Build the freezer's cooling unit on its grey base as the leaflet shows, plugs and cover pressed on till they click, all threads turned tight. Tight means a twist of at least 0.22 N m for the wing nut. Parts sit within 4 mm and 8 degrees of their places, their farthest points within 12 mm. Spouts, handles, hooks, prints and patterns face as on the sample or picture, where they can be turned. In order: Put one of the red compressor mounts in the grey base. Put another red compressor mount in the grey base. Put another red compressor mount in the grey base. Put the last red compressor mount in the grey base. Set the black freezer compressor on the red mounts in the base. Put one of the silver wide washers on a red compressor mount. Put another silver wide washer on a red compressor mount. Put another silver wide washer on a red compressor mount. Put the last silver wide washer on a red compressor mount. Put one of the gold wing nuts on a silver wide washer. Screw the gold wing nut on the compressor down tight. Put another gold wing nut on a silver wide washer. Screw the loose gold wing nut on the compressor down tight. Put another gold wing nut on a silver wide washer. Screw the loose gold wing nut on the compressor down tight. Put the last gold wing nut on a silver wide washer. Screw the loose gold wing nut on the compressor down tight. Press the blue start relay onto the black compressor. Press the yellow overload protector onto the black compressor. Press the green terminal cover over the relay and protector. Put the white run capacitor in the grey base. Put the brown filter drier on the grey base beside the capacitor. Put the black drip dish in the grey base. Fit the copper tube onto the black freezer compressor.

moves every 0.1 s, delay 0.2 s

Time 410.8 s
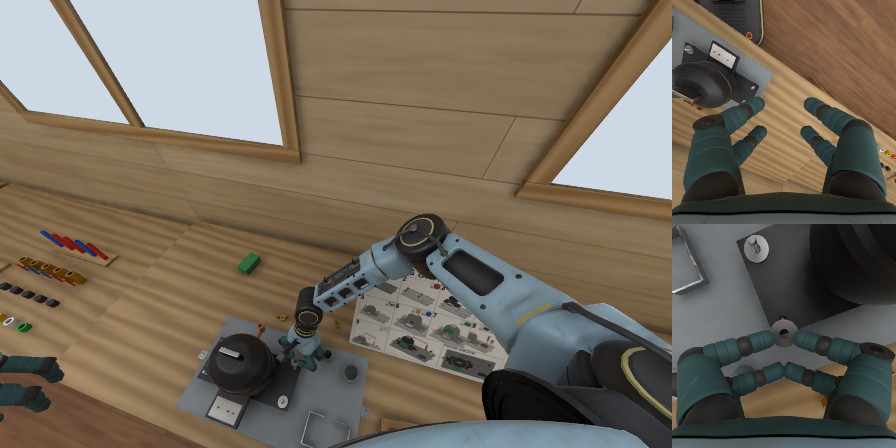C546 R474681293481595474418500558015t519485609i519516609m481506608r481493608e542578313 L383604262502600499404502472040t518528631i519472631m481472631r481528631e382543186

R499503496
R499503496
R499503496
hold
R500501498
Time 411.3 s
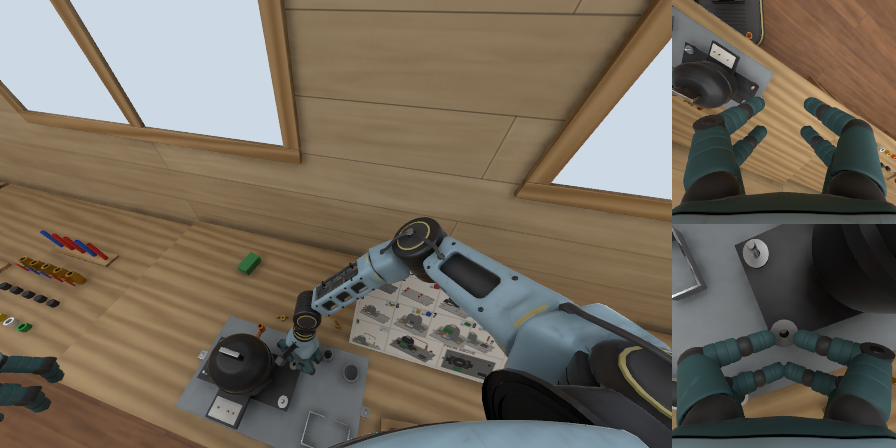C546 R473682291481595474418500558015t519485609i519516609m481506608r481493608e541580312 L383604262502600499404502472040t518528631i519472631m481472631r481528631e382543186

R501501499
R501502499
hold
R501502500
hold
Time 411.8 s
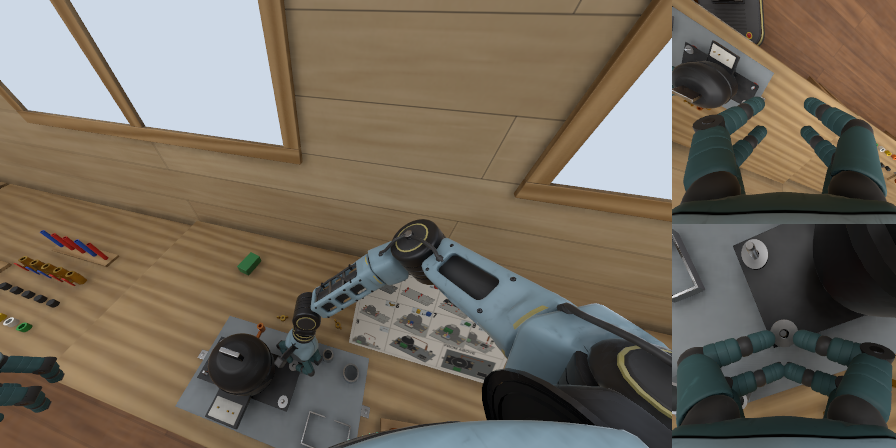C546 R472683291481595474418500558015t519485609i519516609m481506608r481493608e540580311 L383604262502600499404502472040t518528631i519472631m481472631r481528631e382543186

R502502500
hold
R502502499
R501503499
R501503499
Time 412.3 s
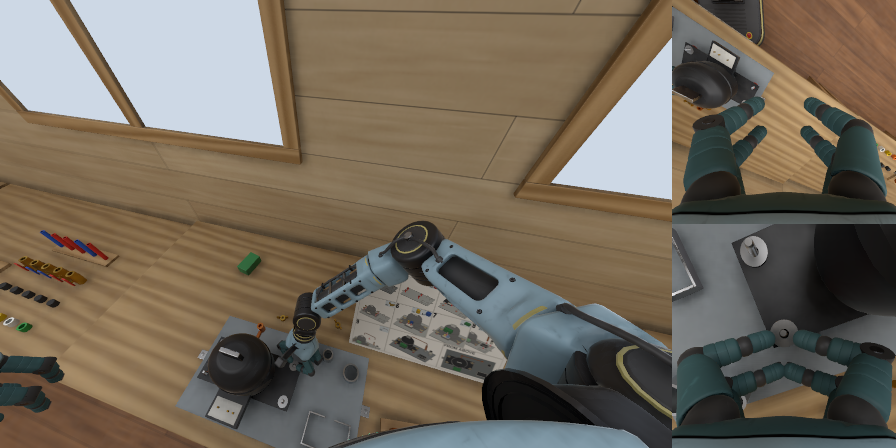C546 R472684291481595474418500558015t519485609i519516609m481506608r481493608e540581311 L383604262502600499404502472040t518528631i519472631m481472631r481528631e382543186

R501503499
R501503499
R501504500
R501504500
R501503500
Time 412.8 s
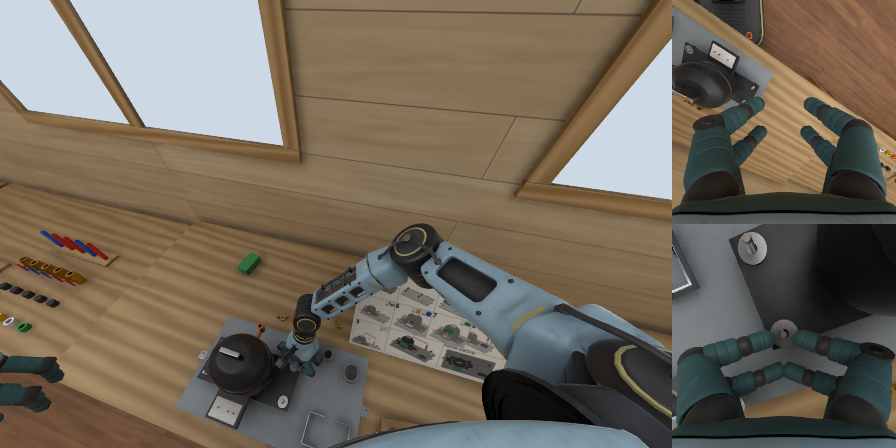C546 R472686291481595474418500558015t519485609i519516609m481506608r481493608e540582310 L383604262502600499404502472040t518528631i519472631m481472631r481528631e382543186

hold
hold
hold
Rt500501499i500497498m500499499r500501499
R501499499t500500499i500501500m500501500r500501500
R501498499t500498500i500502500m500502500r500498500
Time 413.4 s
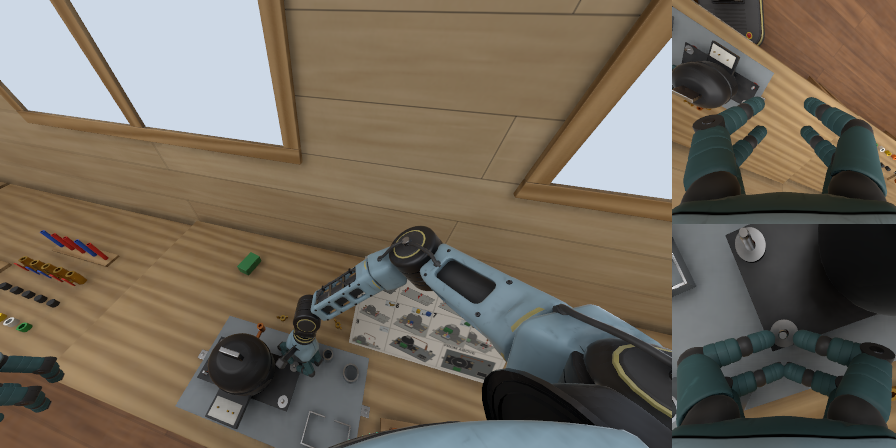C546 R472687291481595474418500558015t519485609i519516609m481506608r481493608e539583310 L382604262502600499404502472040t518528631i519472631m481472631r481528631e382543186

R502496499t500496500i500505500m500504500r500496500
R502490500t500490501i500509501m500515500r500485500
R505482500t500496500i500504500m500511501r500489501
R519472504500498500500t500494501i500506501m500514502r500486502
R537465509501496500500e539474517
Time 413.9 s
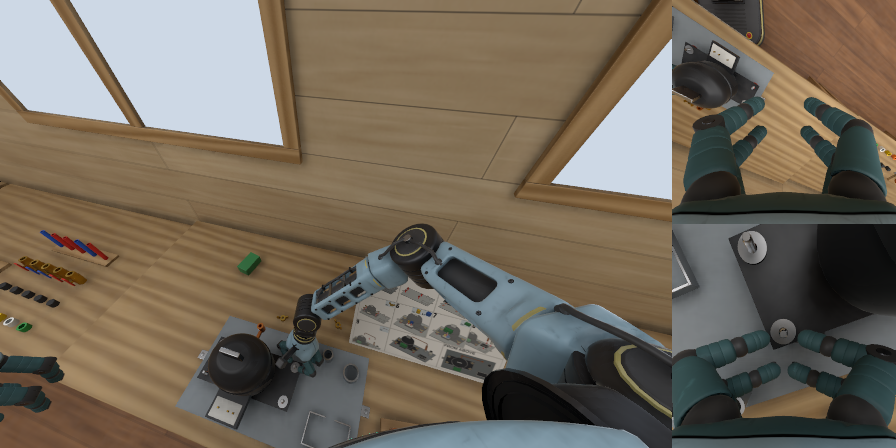C546 R473685291481595474418500558027t519478609i519521610m481514608r481486608e540582310 L383604262502600499404502472040t518528631i519472631m481472631r481528631e382543186

R554462514501494499500
R563461516502493499500
R568460517501492498500m500502500r500498500e568471504
R568458517502492498500
R566455516501492498500
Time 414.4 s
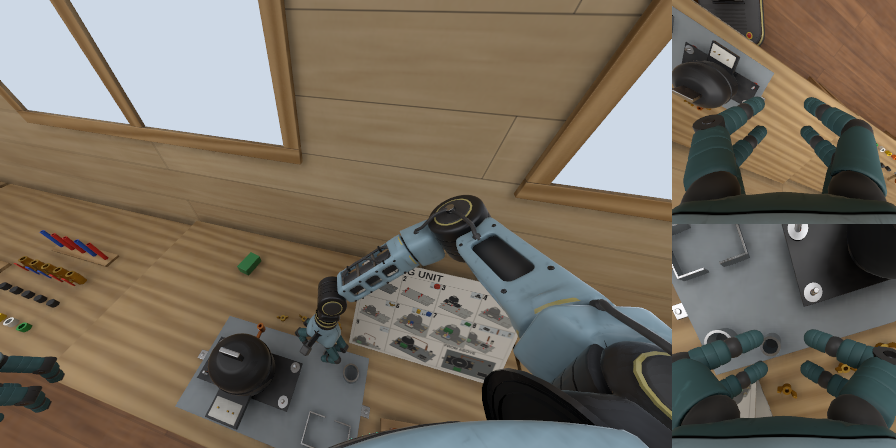C546 R493668297484595475414499551035t519474610i519526610m481525610r481475610e562568317 L383604262502600499404502472040t518528631i519472631m481472631r481528631e381543185

R564453515502492498500e571473480
R562451514501493498500
R561449513501493498500
R561447513501493498500
R560446513501493498500
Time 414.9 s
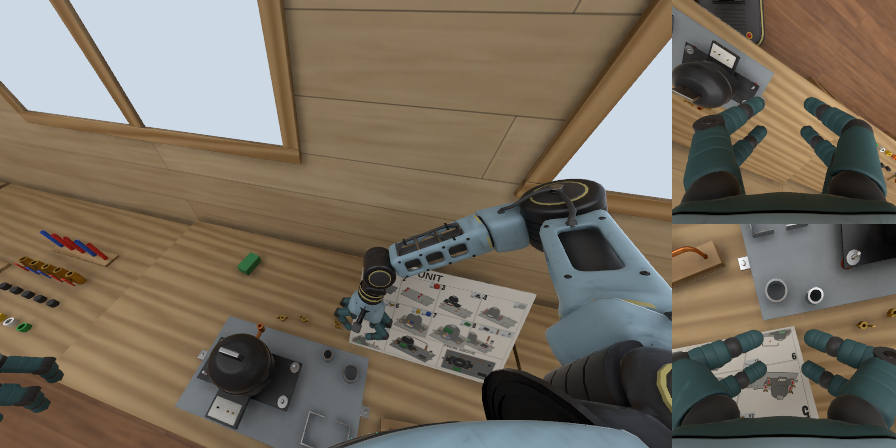C546 R517650303487596477410499543035t519474610i519526610m481526610r481474610e587558311 L382604262502600499404502472040t518528631i519472631m481472631r481528631e381543186

R560448513501493498500
R562451514501493498500
R565456515501493498500
R569461516501494499500
R572467517501495499500
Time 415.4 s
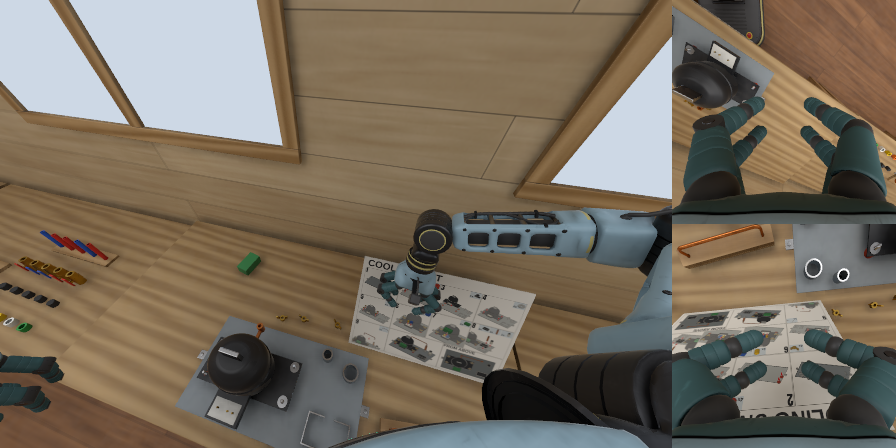C546 R546627311491597478406499533035t519474610i519526610m481526610r481474610e614552285 L382604262502600499404502472040t518528631i519472631m481472631r481528631e381543186

R574473518501496498500
R576480520500496498500e511511463
R577487520500496498500e507511471
R578494521e504509480
R578500521501497499500e502505488
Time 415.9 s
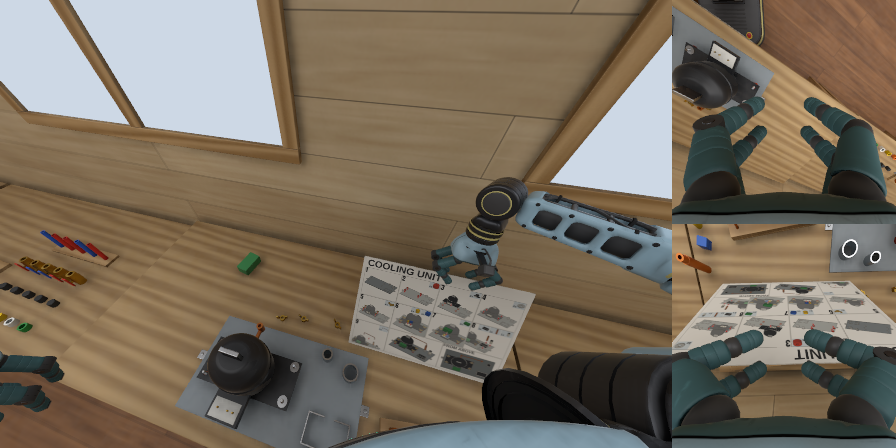C546 R576616319493598480404499527035t519474610i519526610m481526610r481474610e621557266 L382604262502600499404502472040t518528631i519472631m481472631r481528631e381543186

R577509522501497499500e501501495
R575519521501497498500e499499505
R569533521501497498500
R561545520502496498500
R549558517502495498500
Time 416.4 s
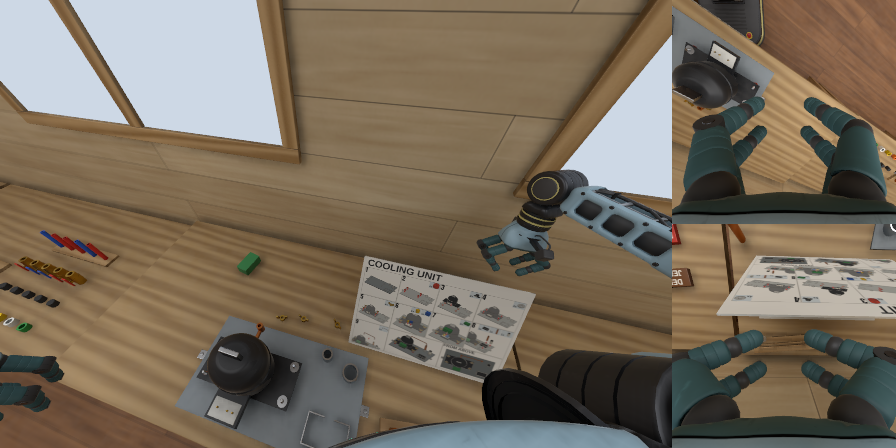C546 R608621329494598480403498523035t519474610i519526610m481526610r481474610e622558265 L382604262502600499404502472040t518528631i519472631m481472631r481528631e381543186

R538566515503495498500
R526571512503495498500
R517571509503496498500e481506542
R511564507503496498500e480516537
R507554505503497498500
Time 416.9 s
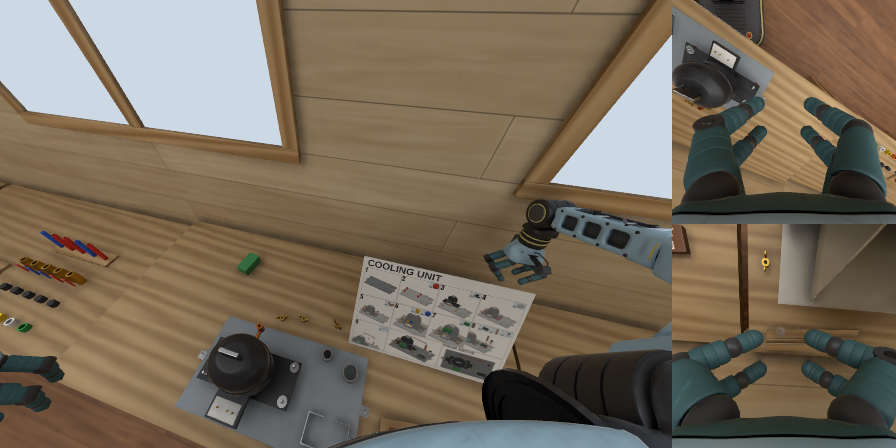C546 R622645335495598480401499517035t519474610i519526610m481526610r481474610e618555276 L382604262502600499404501472040t518528631i519472631m481472631r481528631e381543186

R504540502
R502527501502499499500
R501514500
hold
R500501499
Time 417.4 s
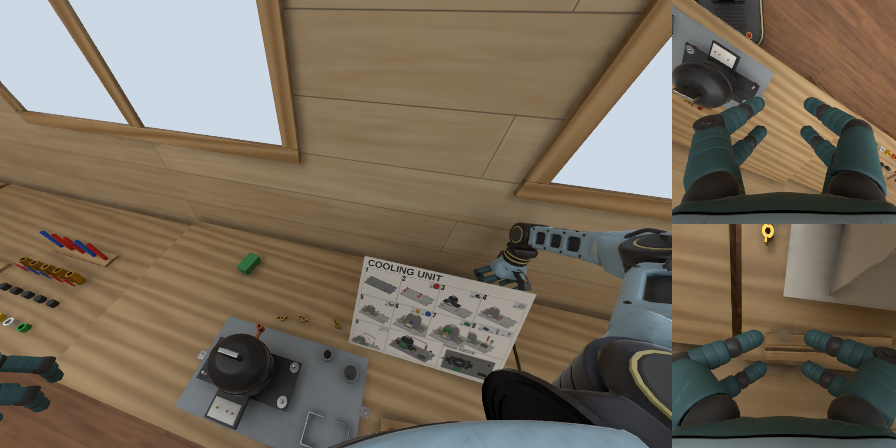C546 R625665337497598482401500514035t519474610i519526610m481526610r481474610e610562289 L382603262502600499404501472040t518528631i519472631m481472631r481528631e381543186

hold
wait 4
R499499499
hold
hold
hold
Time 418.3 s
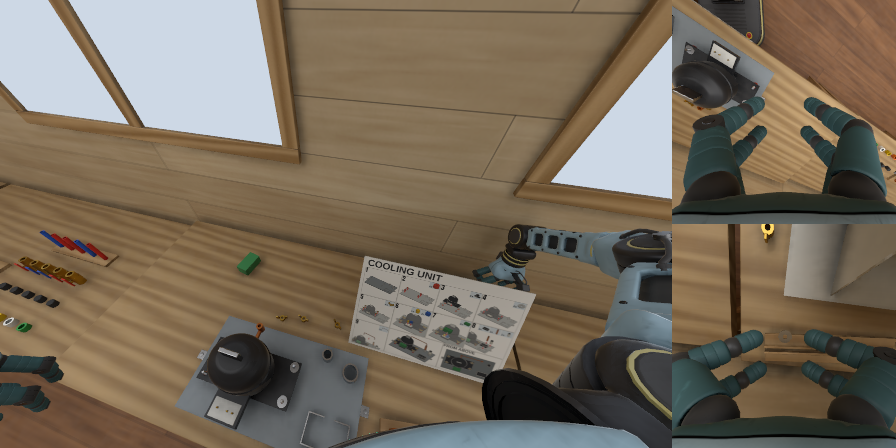C546 R625665337498598483401500513035t519474610i519526610m481526610r481474610e610562289 L382603262502600499404501472040t518528631i519472631m481472631r481528631e381543186

R500500499
R500505499e500506499 L500505499e500505500
R500513499e500514499 L500513499e500513500
R500521499e500523499 L500522498e500522500
R499526499e499526500 L500526499e500525500
R499525499e500526500 L500526499e500526500
R499519499e501520500 L500520499e500522500
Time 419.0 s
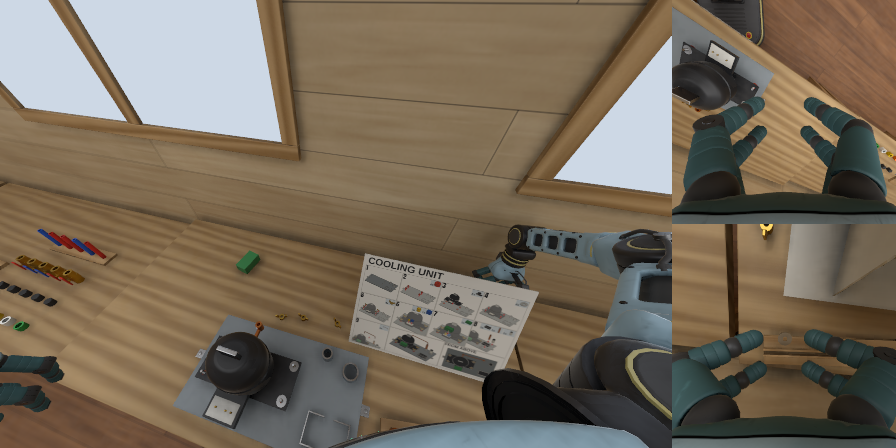C546 R625665337498598483401500513035t519474610i519526610m481526610r481474610e610564289 L382604262502600499404501472040t518528631i519472631m481472631r481528631e381544186

R500510499
hold
hold
hold
R500505499
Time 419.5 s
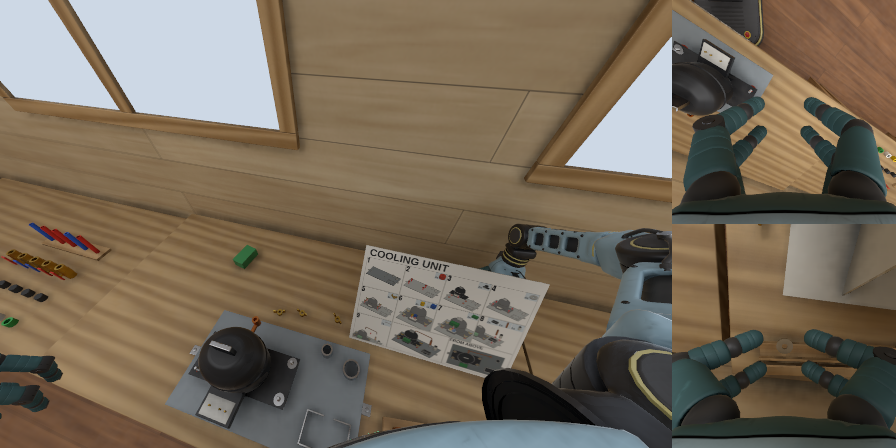C546 R624664337498598483401500513035t519474610i519526610m481526610r481474610e611562289 L382603262502600499404501472040t518528631i519472631m481472631r481528631e381543186

R500511500500499500500
R500518500
R500522500
R500520499
R500515499
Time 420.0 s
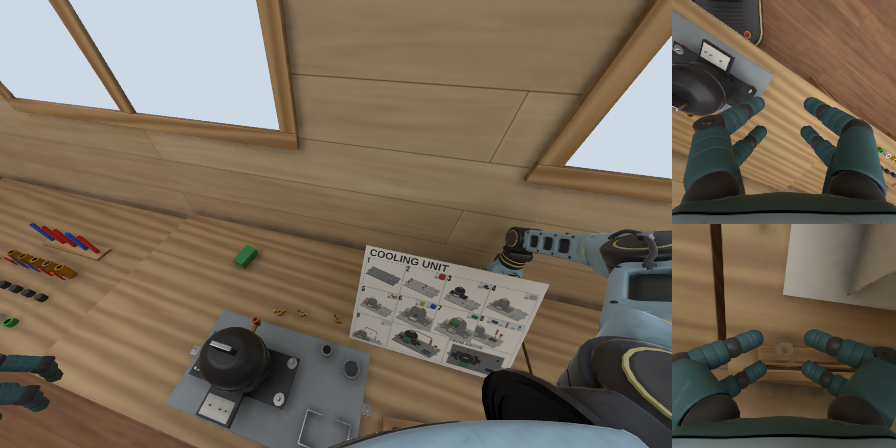C546 R624670337498598483401500513035t519474610i519526610m481526610r481474610e608565292 L382603262502600499404501472040t518528631i519472631m481472631r481528631e381543186

R500508499
hold
hold
hold
R500503499
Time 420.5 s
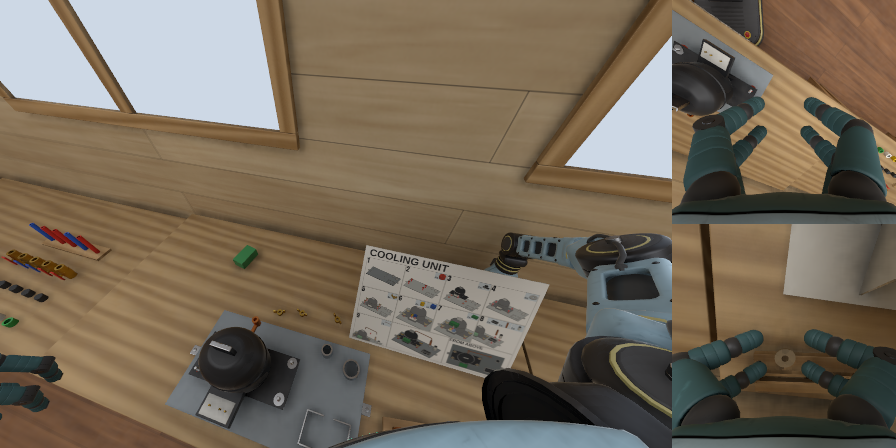C546 R625674337498598483401500513035t519474610i519526610m481526610r481474610e606568293 L382603262502600499404501472040t518528631i519472631m481472631r481528631e381543186

R500506499
R500509499
R500508499
R500506499
hold
hold
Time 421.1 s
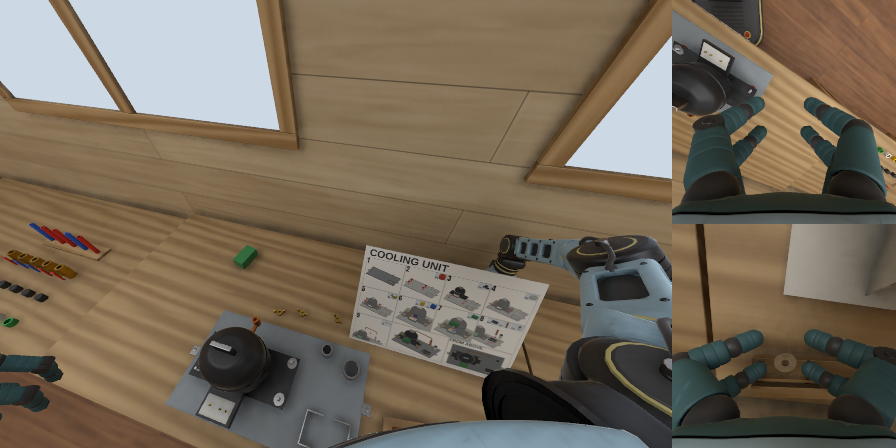C546 R625677337498598483401500513035t519474610i519526610m481526610r481474610e604571294 L382603262502600499404501472040t518528631i519472631m481472631r481528631e381543186

hold
hold
R500500499
hold
R500501499
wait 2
R499500499
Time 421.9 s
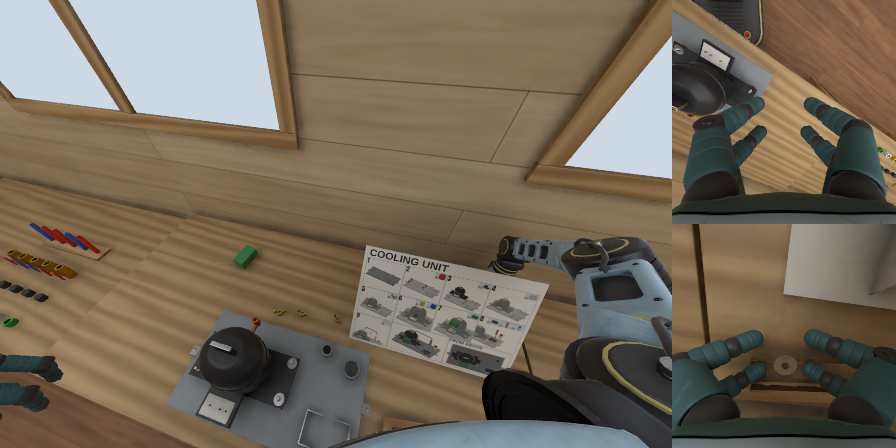C546 R625678337498598483401500513035t519474610i519526610m481526610r481474610e603572294 L382603262502600499404501472040t518528631i519472631m481472631r481528631e381543186

hold
hold
R500500499
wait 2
Rt500504499i500497499m500496499r500504499
hold
Ri500497499
Rt500506500i500494500m500495500r500505500
Rt500505500i500495500m500495500r500505500
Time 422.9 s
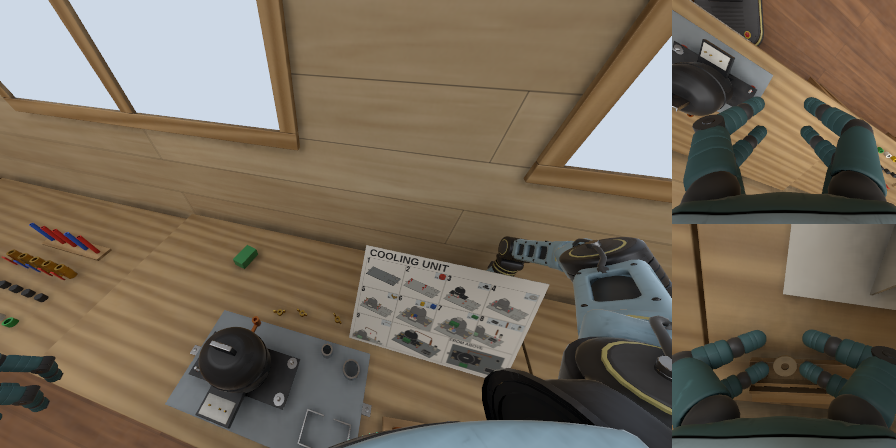C546 R625678337498598483401500513030t519478609i519523610m481522609r481478609e603572294 L382603262502600499404501472040t518528631i519472631m481472631r481528631e381543186

Rt500505500i500495500m500495500r500505500
Rt500505500i500494500m500495500r500505500
Rt500505500i500495500m500495500r500505500
Rt500505500i500495500m500495500r500505500
Rt500505500i500495500m500497500r500503500
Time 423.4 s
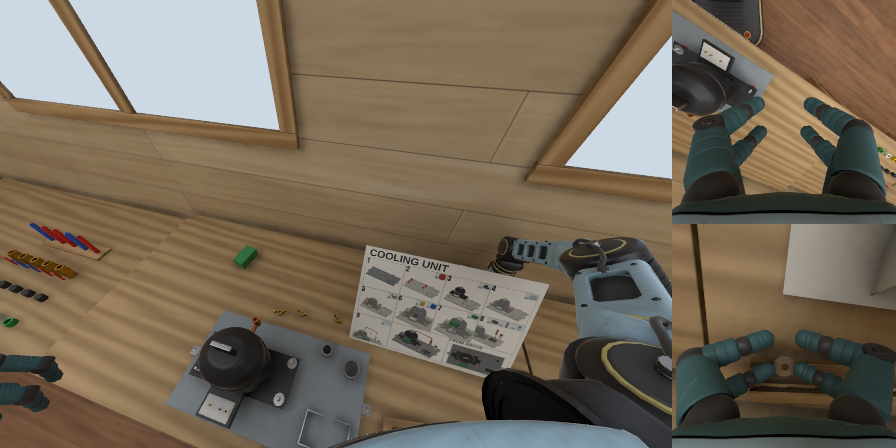C546 R625678337498598483401500513016t519485609i519516610m481516609r481484609e603572294 L382603262502600499404501472040t518528631i519472631m481472631r481528631e381543186

Rt500505500i500495500m500500499r500500499
Rt500505500i500495500m500500499r500500499
Rt500505500i500495500
Rt500504500i500495500
Rt500501499i500499499m500498499r500502499
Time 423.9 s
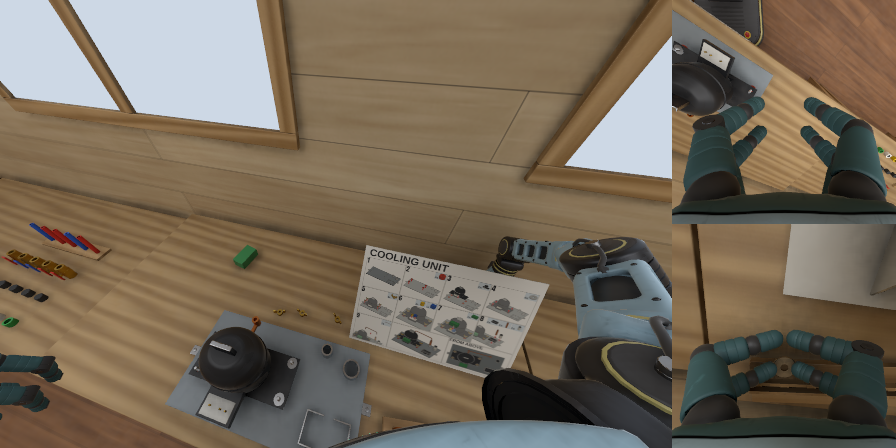C546 R625678337498598483401500513000t519493609i519509610m481515609r481485609e603572294 L382603262502600499404501472040t518528631i519472631m481472631r481528631e381543186

R500500499t500502498i500497497m500496498r500504498
Ri500497497
R500501499
hold
hold
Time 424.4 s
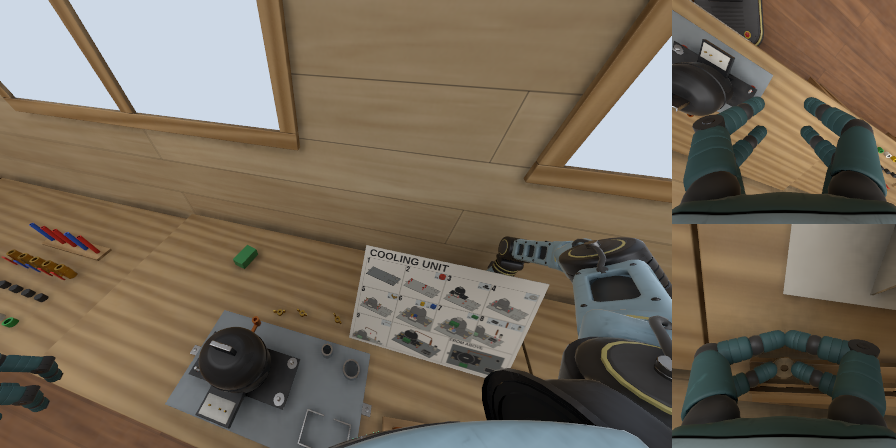C546 R625678337498598483401500513000t519495609i519507609m481515609r481485609e603572295 L382603262502600499404501472040t518528631i519472631m481472631r481528631e381543186

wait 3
Rt500501499i500498498
hold
hold
R500496499i500498499
R500493499
R500489499
R500488499t500500499
R500487499
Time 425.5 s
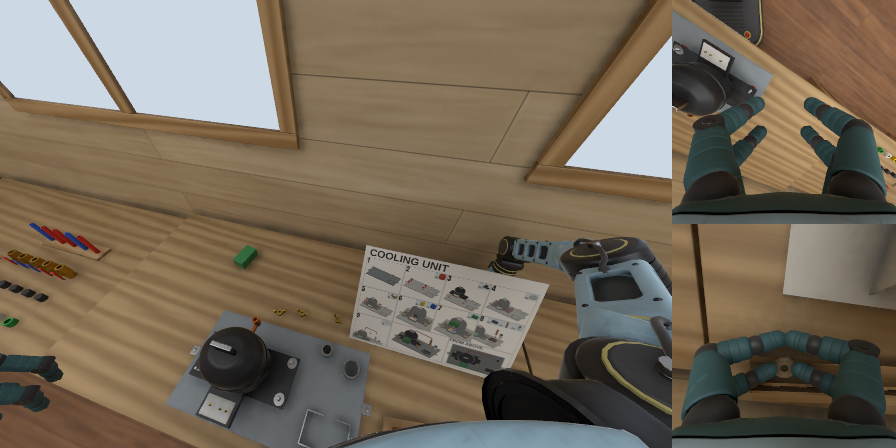C546 R624677337498598483401500513000t519495609i519507609m481515609r481485609e604572294 L382603262502600499404501472040t518528631i519472631m481472631r481528631e381543186

R500488499
R500491499i500499499
hold
Rt500501500
hold
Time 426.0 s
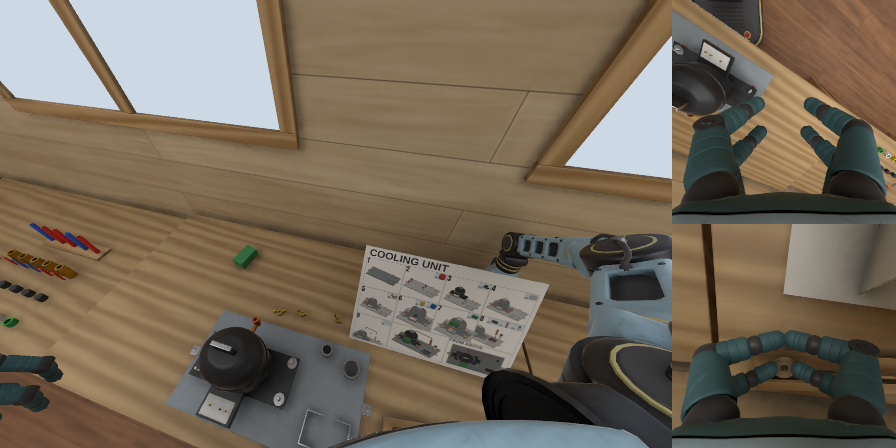C546 R625673337498599483401500513000t519494608i519507609m481515609r481485609e607567293 L382603262502600499404501472040t518528631i519472631m481472631r481528631e381543186

hold
R500491499i500498499
R501479498
R505461495t500501499
R511446491
R516433486
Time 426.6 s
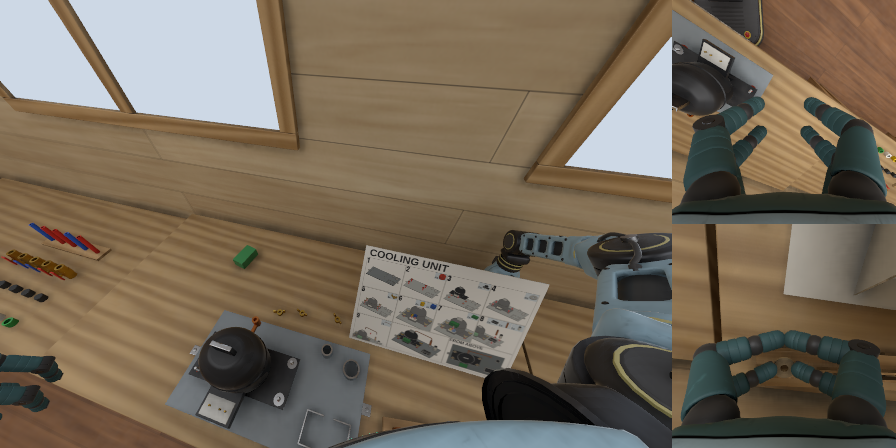C546 R625670337498598483401500513000t519494609i519507609m481515609r481485609e608566291 L382603262502600499404501472040t518528631i519472631m481472631r481528631e381543186

R519426482501500500500
R516423479
R512422476
R505421474500500500500
R499421471e508498453
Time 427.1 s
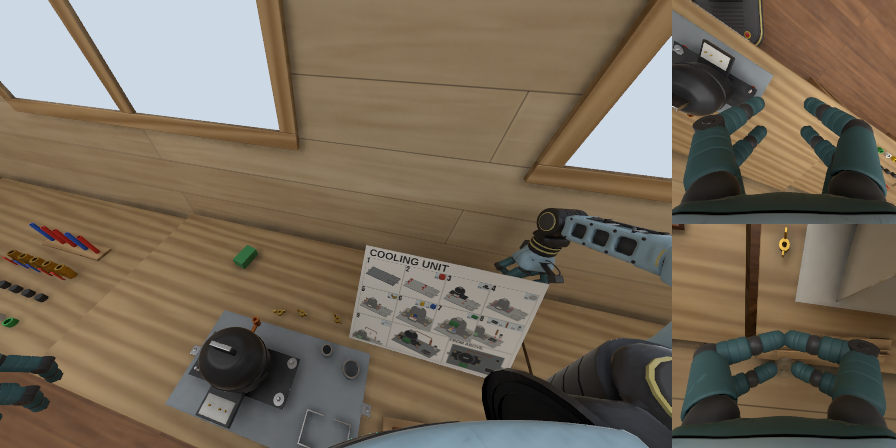C546 R631640331498599485401500512000t519494608i519507609m481515609r481485609e621554268 L382603262502600499404501472040t518528631i519472631m481472631r481528631e381543186

R491425466e505500455
R484431460e502504455
R473450452500500501500e499501450
R466470445e496495446
R464492447e492494448
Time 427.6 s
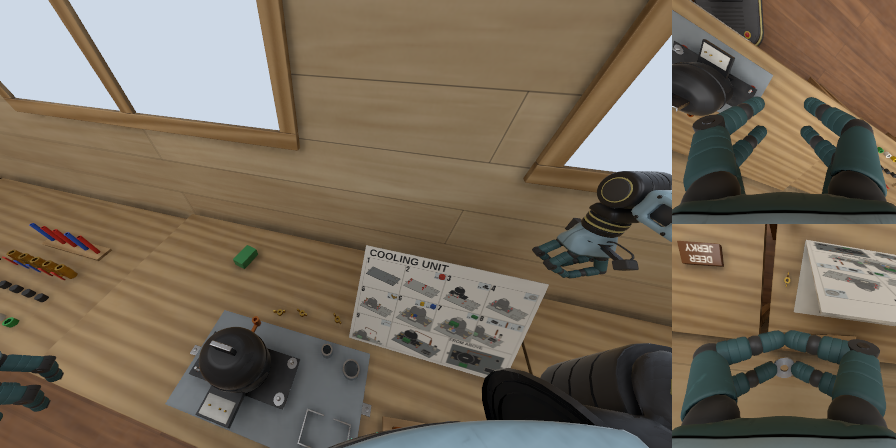C546 R629611320499599486401500512000t519494608i519507609m481515609r481485609e623554251 L382603262502600499404501472040t518528631i519472631m481472631r481528631e381543186

R467505455499500501500e492495458
R475510468e492500471
R483510480
R491506490499500501500
hold
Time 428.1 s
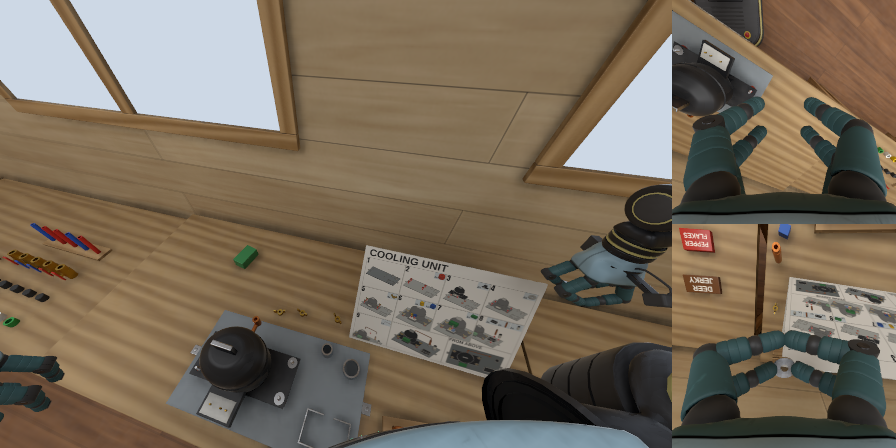C546 R616606301499599487401501512000t519494608i519507609m481515609r481485609e621553232 L382603262502600499404501472040t518528631i519472631m481472631r481528631e381543187

hold
hold
R500500499
hold
hold
hold
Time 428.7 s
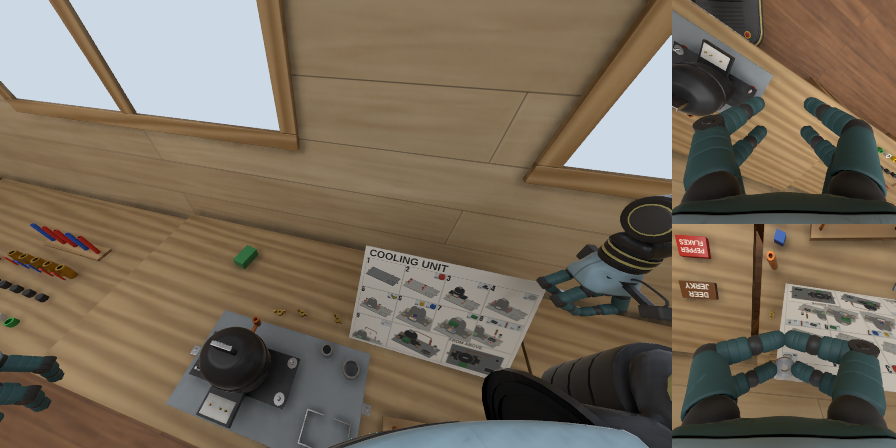C546 R614608298498599486401500512000t519494608i519507609m481515609r481485609e620553229 L382603262502600499404501472040t518528631i519472631m481472631r481528631e381543186

hold
hold
R500500500
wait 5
R492501502
R481503506
R462506512
R445509518
R432511522e508502544
